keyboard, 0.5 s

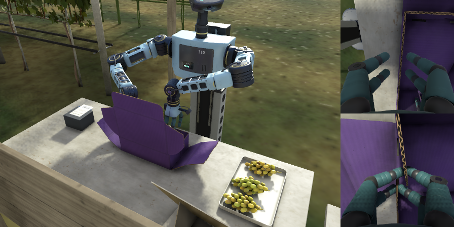R -207 802 1096, -3 100 -7, 87 -1 -50, 0, tips 19 6 123, 19 19 129, -19 6 125, -19 -7 125. L 9 758 1082, 1 100 5, -47 5 -88, 30, tips 18 24 131, 19 -22 131, -19 -22 131, -19 24 131. Base. Camera 856, -1 53 85, 100 1 0

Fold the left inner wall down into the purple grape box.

R> d1 L> d109 r10 s7 i13 q37 j10
